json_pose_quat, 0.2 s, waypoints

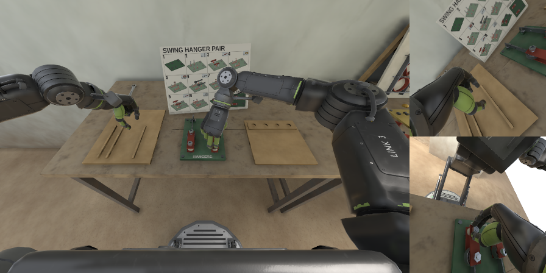R 414 -41 52, -2 2 -100, -90 44 3, 11, tips 15 34 124, 23 59 125, 6 61 125, -10 40 61, -21 40 55. L 466 267 114, 0 0 -100, -97 26 0, 22, tips 15 -21 124, 15 -72 125, 7 -44 74, -10 -40 66, -21 -39 59. Base. Head 0 50. Camera 100 2 463, 64 0 -77, 0 -100 0
{"right": {"position": [0.414, -0.041, 0.052], "rotation": [0.005, 0.529, -0.848, -0.015], "gripper": 0.011, "thumb": [0.015, 0.034, 0.124], "index": [0.023, 0.059, 0.125], "middle": [0.006, 0.061, 0.125], "ring": [-0.010, 0.040, 0.061], "little": [-0.021, 0.040, 0.055]}, "left": {"position": [0.466, 0.267, 0.114], "rotation": [0.000, 0.609, -0.793, -0.001], "gripper": 0.022, "thumb": [0.015, -0.021, 0.124], "index": [0.015, -0.072, 0.125], "middle": [0.007, -0.044, 0.074], "ring": [-0.010, -0.040, 0.066], "little": [-0.021, -0.039, 0.059]}, "base": [0.000, 0.000, 0.000], "head": [-0.001, 0.871]}

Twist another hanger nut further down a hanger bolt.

{"right": {"position": [0.412, -0.041, 0.052], "rotation": [-0.001, 0.192, -0.981, -0.016], "gripper": 0.000, "thumb": [0.016, 0.043, 0.121], "index": [0.023, 0.057, 0.124], "middle": [0.006, 0.056, 0.123], "ring": [-0.010, 0.040, 0.058], "little": [-0.021, 0.040, 0.052]}, "left": {"position": [0.466, 0.267, 0.113], "gripper": 0.021, "index": [0.015, -0.071, 0.125]}}
